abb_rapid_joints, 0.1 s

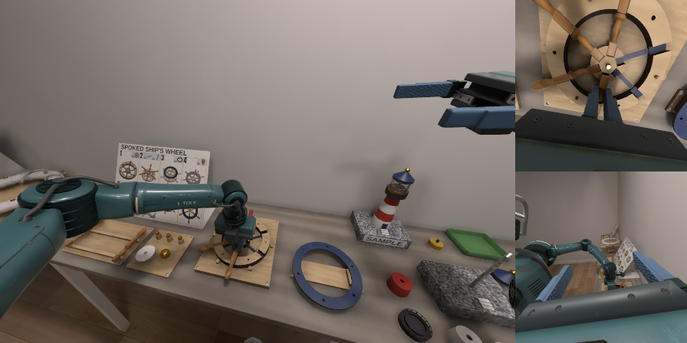R joints 48 46 14 108 -54 86 -26, 373 -246 486, 19 98 -7, 97 -18 13, 110. L joints 86 20 -103 89 -93 76 56, 468 53 43, 0 1 -100, -24 -97 -1, 10. Torso joints 381. Base. Camera 119 -2 525, 86 -2 -51, -2 -100 0
T_ROB_R: MoveAbsJ [48.2,46.2,13.7,108.3,-54.3,86.1,-25.8], vmax, fine, tool0;
T_ROB_R: g_MoveTo 110.0;
T_ROB_L: MoveAbsJ [86.4,20.1,-102.8,88.9,-93.4,76.2,55.9], vmax, fine, tool0;
T_ROB_L: g_MoveTo 10.2;
Set_torso [380.8];
Set_base [0.0,0.0,0.0];

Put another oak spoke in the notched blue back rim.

T_ROB_L: MoveAbsJ [86.2,20.0,-102.8,88.5,-93.3,76.1,55.6], vmax, fine, tool0;
T_ROB_L: g_MoveTo 0.2;
Set_base [-0.2,0.2,0.0];
